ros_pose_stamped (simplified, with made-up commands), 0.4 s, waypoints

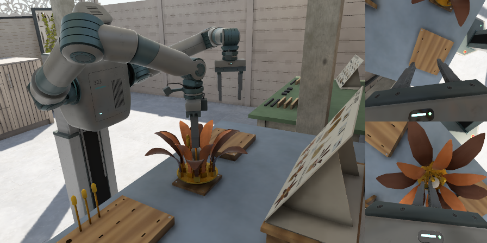R 569 -32 176, 0 1 -100, -50 87 1, 12. L 536 328 246, 0 0 -100, -87 -50 0, 73. Base. Camera 1031 -770 578, -53 77 -34, 83 55 -5
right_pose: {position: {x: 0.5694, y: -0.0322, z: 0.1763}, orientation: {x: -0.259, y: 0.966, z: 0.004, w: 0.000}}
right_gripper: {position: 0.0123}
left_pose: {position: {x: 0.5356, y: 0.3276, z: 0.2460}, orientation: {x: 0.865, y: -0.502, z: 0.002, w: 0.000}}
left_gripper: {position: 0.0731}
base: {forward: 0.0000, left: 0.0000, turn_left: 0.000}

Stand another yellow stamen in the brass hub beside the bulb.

right_pose: {position: {x: 0.5697, y: -0.0322, z: 0.1730}, orientation: {x: -0.259, y: 0.966, z: 0.004, w: 0.000}}
right_gripper: {position: 0.0003}
left_pose: {position: {x: 0.5357, y: 0.3275, z: 0.2460}, orientation: {x: 0.865, y: -0.502, z: 0.001, w: 0.000}}
base: {forward: -0.0002, left: 0.0000, turn_left: 0.000}
